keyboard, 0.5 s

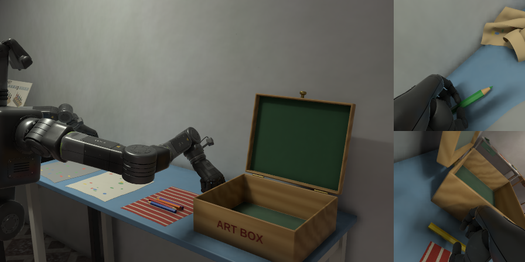R 52 582 1344, 0 100 0, 75 0 -66, 14, tips 17 26 106, 17 67 108, 7 44 74, -10 40 66, -22 39 60. L -528 581 1944, 1 100 0, -72 1 -70, 2, tips 18 -33 107, 19 -56 108, 6 -44 64, -10 -42 57, -22 -41 52. Base. Camera 615, 0 25 97, 100 1 0

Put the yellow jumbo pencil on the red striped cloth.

R> d2 f19 s1 L> x2
